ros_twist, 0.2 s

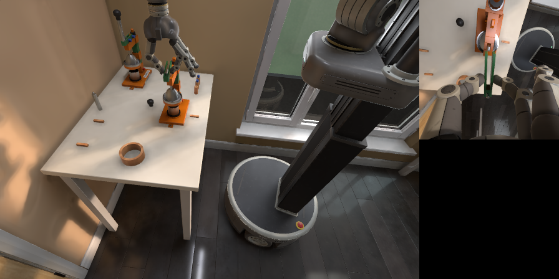R 618 167 1051, -7 1 -100, -93 -37 6, 13, tips 0 -21 175, 30 106 172, 0 16 177, -30 95 176. Base. Camera 254 767 1426, 18 -65 -74, -93 -35 8

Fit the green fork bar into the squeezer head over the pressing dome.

twist: {linear: {x: 0.065, y: -0.159, z: 0.061}, angular: {x: 0.01, y: -0.01, z: -0.30}}
gripper: {position: 0.000}
thumb: {thumb_x: 0.000, thumb_y: 0.000, thumb_z: 0.000}
index: {index_x: 0.000, index_y: 0.000, index_z: 0.000}
middle: {middle_x: 0.000, middle_y: 0.000, middle_z: 0.000}
ring: {ring_x: 0.000, ring_y: 0.000, ring_z: 0.000}
cmd_vel: {linear: {x: 0.000, y: 0.000}, angular: {z: 0.00}}
